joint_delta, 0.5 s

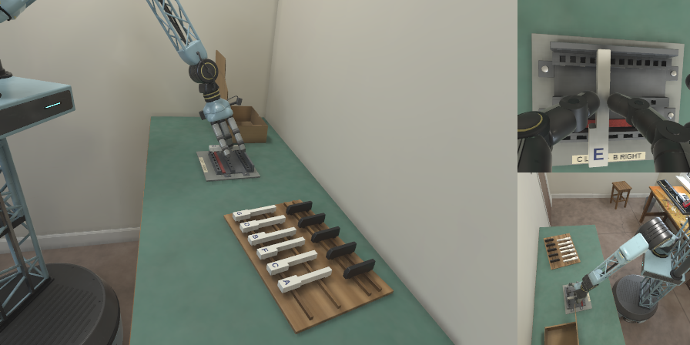R joints -62 47 -20 106 3 12 107, 605 480 82, 36 6 -93, 47 -88 13, 7, tips 0 -17 175, 30 94 176, 0 14 178, -30 107 171. Torso joints 580. Base. Camera 879 -593 555, -12 87 -47, 98 18 10

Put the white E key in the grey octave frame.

R509508507501505493498493t500517492i500500501m500472486r500502499 B500500500
